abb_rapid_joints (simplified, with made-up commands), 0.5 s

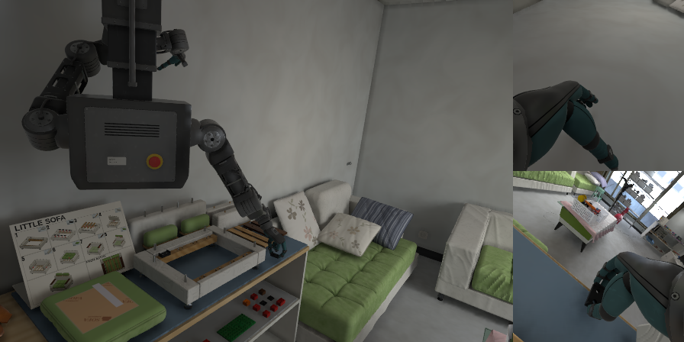R joints 4 32 9 53 -1 -83 120, 291 -667 53, 0 0 -100, -75 -66 0, 40, tips 15 20 124, 23 75 125, 6 75 125, -10 42 56. L joints 133 -8 -84 68 57 -89 19, 530 -138 911, 67 51 -54, -71 65 -27, 96, tips 15 12 123, 21 -106 124, 4 -106 125, -13 -107 122. Torso joints 584. Base. Camera -1107 -24 864, 91 -33 -25, -31 -95 9
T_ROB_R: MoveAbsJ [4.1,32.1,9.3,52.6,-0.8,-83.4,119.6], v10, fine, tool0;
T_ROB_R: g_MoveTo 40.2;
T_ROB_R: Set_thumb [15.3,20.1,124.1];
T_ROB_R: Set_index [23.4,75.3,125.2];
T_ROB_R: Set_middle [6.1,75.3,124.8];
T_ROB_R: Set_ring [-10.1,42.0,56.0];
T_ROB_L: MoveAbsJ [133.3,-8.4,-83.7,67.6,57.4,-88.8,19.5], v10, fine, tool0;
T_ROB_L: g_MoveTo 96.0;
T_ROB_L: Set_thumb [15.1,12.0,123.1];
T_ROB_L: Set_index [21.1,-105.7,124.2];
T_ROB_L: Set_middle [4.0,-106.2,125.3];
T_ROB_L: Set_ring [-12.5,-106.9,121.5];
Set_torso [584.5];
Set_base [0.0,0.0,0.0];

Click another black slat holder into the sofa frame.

T_ROB_R: MoveAbsJ [-15.0,35.2,9.5,86.9,2.6,-91.4,111.9], v300, fine, tool0;
T_ROB_R: g_MoveTo 25.1;
T_ROB_R: Set_thumb [18.3,49.6,115.6];
T_ROB_R: Set_index [22.6,59.9,122.4];
T_ROB_R: Set_middle [5.8,61.7,120.8];
T_ROB_R: Set_ring [-10.1,42.8,55.8];
Set_base [0.0,0.1,0.0];
